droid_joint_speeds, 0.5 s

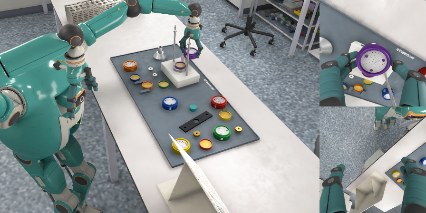R joints -12 146 63 97 -36 100 141, 320 -192 367, 0 0 -100, 1 100 0, 126, tips 0 -75 146, 12 74 147, -12 74 147. L joints 109 81 -115 49 -60 84 -39, 501 590 129, -1 0 -100, 92 -39 -1, 68, tips 0 46 146, 12 -39 146, -12 -39 146. Torso joints 472. Base. Camera 837 -962 1108, -23 72 -65, 95 32 1

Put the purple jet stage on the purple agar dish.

[0.00, 0.00, 0.00, 0.00, 0.00, 0.00, 0.00, 0.00, 0.000, 0.000, 0.000, 0.000, 0.000, 0.000, 0.000, 0.000, 0.000, 0.02, -0.08, -0.01, 0.03, 0.03, -0.01, 0.63, 0.58, 0.000, 0.000, 0.000, 0.000, 0.000, 0.000, 0.000, 0.000, 0.000, 0.000, 0.000, 0.000, 0.000]
